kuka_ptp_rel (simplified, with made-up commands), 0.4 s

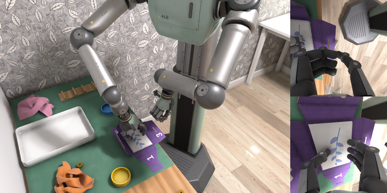R joints 65 19 -114 84 -56 -3 -2, 365 -68 790, -27 12 -95, -87 38 30, 43, tips 0 -30 144, 23 31 146, 0 31 146, -23 30 146. L joints 53 9 -116 111 -71 -53 168, 222 1 816, 13 -7 -99, -91 40 -15, 0, tips 0 0 145, 23 -11 108, 0 -11 108, -23 -11 108. Torso joints 884. Base. Camera 982 449 1705, -62 -45 -64, -58 82 -2

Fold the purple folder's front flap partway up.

R: PTP_REL {A1 -0.08, A2 -0.05, A3 -0.05, A4 -0.25, A5 0.09, A6 0.10, A7 -0.17}
R: GRIP(49.1)
R: SET_thumb({thumb_x 0.0, thumb_y -2.1, thumb_z 0.9})
L: PTP_REL {A1 -5.88, A2 4.21, A3 -0.77, A4 -8.03, A5 17.80, A6 -3.14, A7 -22.59}
SET_torso({t1 0.8})
